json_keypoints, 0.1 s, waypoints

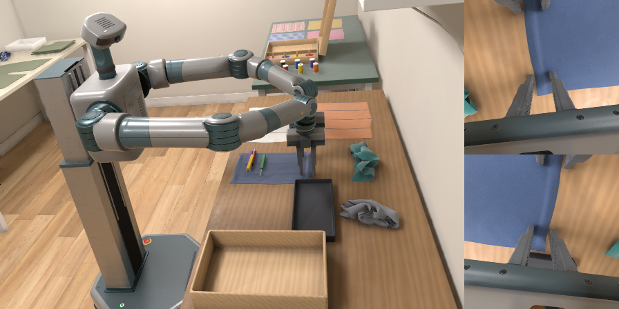R 736 -81 23, 0 0 -100, 100 -5 0, 32. L 746 48 21, 0 0 -100, -100 6 0, 32. Base. Camera 711 -1421 895, -15 85 -50, 99 10 -13
{"right": {"points": [736.5, -81.9, 142.8, 710.4, -79.9, 22.8, 762.4, -82.8, 22.7]}, "left": {"points": [745.9, 48.0, 141.0, 719.5, 49.2, 21.1, 771.9, 46.0, 21.0]}, "base": [0.0, 0.0, 0.000]}

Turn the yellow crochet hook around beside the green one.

{"right": {"points": [736.7, -80.7, 147.7, 710.6, -79.4, 27.7, 762.6, -82.3, 27.7]}, "left": {"points": [746.2, 48.4, 148.0, 719.7, 49.6, 28.1, 772.0, 46.4, 27.9]}, "base": [0.3, 0.5, 0.000]}
